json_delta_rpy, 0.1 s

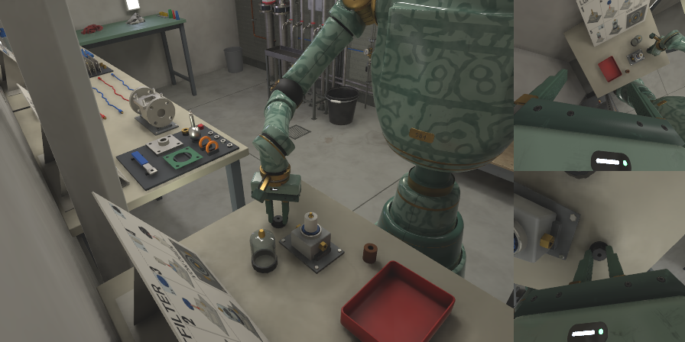R 474 -184 20, 0 0 -100, 53 -85 0, 25. L 534 234 582, 32 -20 -93, -72 -69 -10, 110. Base. Camera 942 282 612, -55 -62 -56, -71 70 -8

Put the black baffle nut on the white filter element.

{"right": {"position": {"x": 0.3, "y": 0.1, "z": 5.4}, "rotation": {"roll": -0.3, "pitch": -0.3, "yaw": 1.6}, "grip": 0.13}}
